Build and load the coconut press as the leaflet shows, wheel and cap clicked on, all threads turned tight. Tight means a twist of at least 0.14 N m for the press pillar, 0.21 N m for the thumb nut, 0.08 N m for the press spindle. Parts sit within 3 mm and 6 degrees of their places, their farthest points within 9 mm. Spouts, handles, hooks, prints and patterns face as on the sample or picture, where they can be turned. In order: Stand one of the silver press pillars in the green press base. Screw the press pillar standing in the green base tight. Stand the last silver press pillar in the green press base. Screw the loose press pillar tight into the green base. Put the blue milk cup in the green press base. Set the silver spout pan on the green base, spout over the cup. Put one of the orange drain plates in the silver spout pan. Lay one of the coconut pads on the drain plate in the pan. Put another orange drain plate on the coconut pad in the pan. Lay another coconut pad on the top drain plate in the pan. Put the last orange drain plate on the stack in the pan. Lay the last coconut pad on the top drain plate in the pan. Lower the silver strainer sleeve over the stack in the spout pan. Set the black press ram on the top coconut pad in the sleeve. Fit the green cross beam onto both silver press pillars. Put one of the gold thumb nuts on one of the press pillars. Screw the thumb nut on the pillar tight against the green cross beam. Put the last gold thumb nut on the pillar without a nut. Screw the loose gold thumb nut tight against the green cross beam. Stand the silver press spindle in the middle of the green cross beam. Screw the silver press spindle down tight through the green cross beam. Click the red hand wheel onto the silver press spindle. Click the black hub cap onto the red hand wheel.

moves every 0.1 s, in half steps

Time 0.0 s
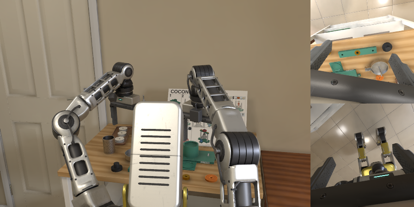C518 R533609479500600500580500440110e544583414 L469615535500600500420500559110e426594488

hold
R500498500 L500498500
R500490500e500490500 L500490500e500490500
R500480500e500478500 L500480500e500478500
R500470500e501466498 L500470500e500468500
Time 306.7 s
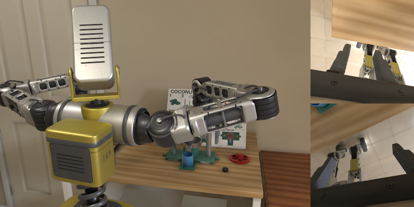C518 R539631537500600500591500459110e577575472 L412631583501600500597499475044e346586564

B500500567
B500500561
B500500554
B500500546
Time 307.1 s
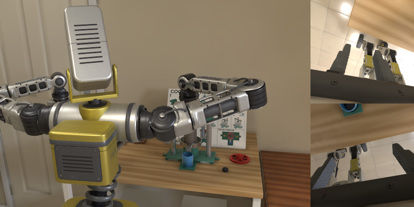C518 R528631553500600500597500476110e576575497 L395631575501600500600499493044e332586544

B500500538
L502500501 B500500529
R501500498 B500500520
B500500510
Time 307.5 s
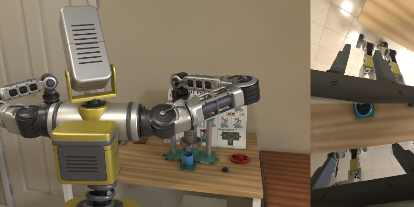C518 R522631559500600500599500484110e574575508 L388631570501600500600499501044e327586533

L502500501
hold
hold
hold
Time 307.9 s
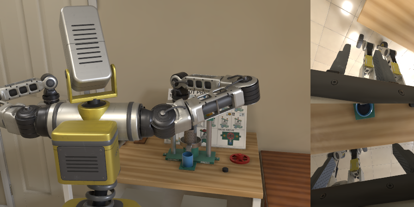C518 R522631559500600500599500484110e574575509 L388631571500600500600500501044e327586533

R516504503500502500460
R537510505500506500460
R564520508500510500460
R586526514500514500477
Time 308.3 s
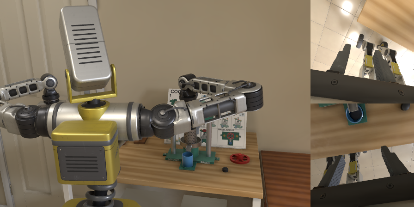C518 R532634561500600500598500479070e576579505 L388631570500600500600500501044e327586533

R602528516500516500500
R611530516500518500500
R615532516501518498500
R616532518501518498500
